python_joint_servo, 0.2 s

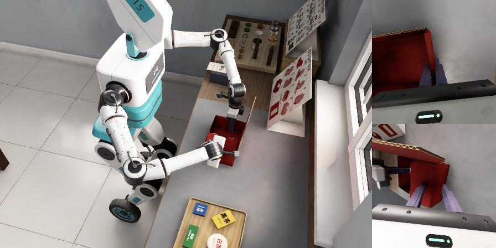R joints 71 50 -75 93 -72 66 -144, 494 -124 87, 1 62 -79, -1 -79 -62, 50. L joints 92 23 -108 84 -87 73 -121, 504 105 15, 1 0 -100, 2 100 0, 9. Torso joints 291. Base. Camera 629 -1071 1298, -20 65 -74, 95 32 2
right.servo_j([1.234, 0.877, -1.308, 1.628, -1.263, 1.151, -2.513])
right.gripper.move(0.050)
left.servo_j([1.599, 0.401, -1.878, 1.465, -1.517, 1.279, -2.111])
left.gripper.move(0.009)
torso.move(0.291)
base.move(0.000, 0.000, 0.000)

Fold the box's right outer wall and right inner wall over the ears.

right.servo_j([1.393, 0.712, -1.443, 1.627, -1.461, 1.287, -2.249])
left.servo_j([1.587, 0.395, -1.882, 1.459, -1.517, 1.269, -2.117])
left.gripper.move(0.000)
